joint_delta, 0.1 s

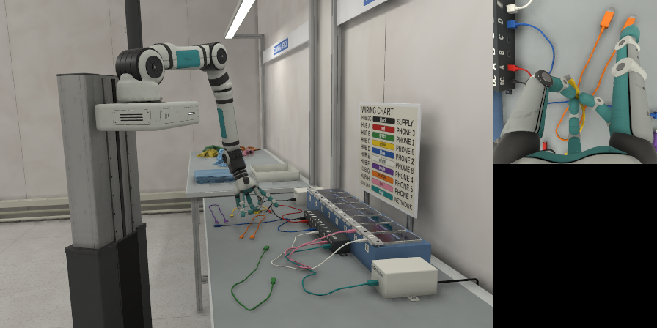R joints -72 75 94 -61 34 -20, 315 387 909, 43 -25 -87, -75 43 -50, 9, tips 0 -11 130, 98 -32 142, 9 10 132, -9 10 132, -93 -30 143. Torso joints 994. Base. Camera 730 -1177 1366, -27 95 -16, 96 27 -3

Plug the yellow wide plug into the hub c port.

R518489563290475585497t500500500i504498496m497499498r502500499l500500500 B500500500
